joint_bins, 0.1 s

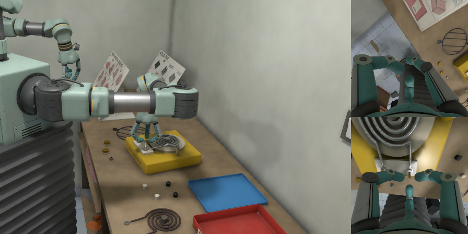R joints 91 54 -98 116 -124 100 1, 441 -268 109, 1 0 -100, -87 -50 -1, 25, tips 0 -20 132, 18 10 132, -18 10 132. L joints 105 44 -95 106 -123 102 -14, 536 216 239, 26 0 -97, 68 -71 18, 10, tips 0 -1 147, 16 -9 108, -17 -9 108. Torso joints 358. Base. Camera -585 -945 756, 81 44 -40, 50 -86 8

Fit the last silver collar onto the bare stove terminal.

125 124 129 132 126 128 136 46 128 128 128 128 128 128 128 128 128 128 128 128 128 128 128 128 18 128 128 128 128 128 128 128 128 128 128 128 128 128
